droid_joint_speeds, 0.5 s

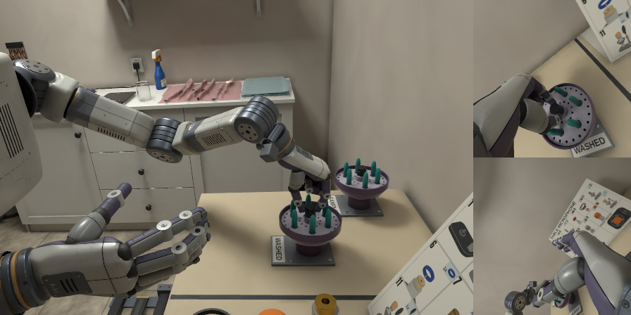R joints -2 21 16 138 -125 45 -97, 491 -212 323, 47 87 15, 88 -47 -6, 96, tips 15 -12 123, 21 106 124, 4 106 125, -13 107 122, -28 104 102. L joints 56 13 -43 77 21 -84 39, 701 98 118, 0 1 -100, -100 -4 0, 8, tips 15 -30 124, 15 -62 125, 7 -44 64, -10 -42 57, -22 -41 51. Torso joints 637. Camera 628 -562 543, -10 90 -42, 99 8 -7

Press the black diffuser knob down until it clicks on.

[0.00, 0.00, 0.00, 0.00, 0.00, 0.00, 0.00, 0.00, 0.000, 0.000, 0.000, 0.000, 0.000, 0.000, 0.000, 0.000, 0.000, 0.000, 0.000, 0.000, 0.000, 0.000, 0.000, 0.00, 0.00, 0.00, -0.01, 0.00, 0.01, 0.00, 0.86, -0.002, 0.032, 0.007, -0.003, -0.031, 0.007, 0.000, -0.002, -0.002, 0.000, 0.000, 0.000, -0.001, -0.002, -0.002, 0.000]
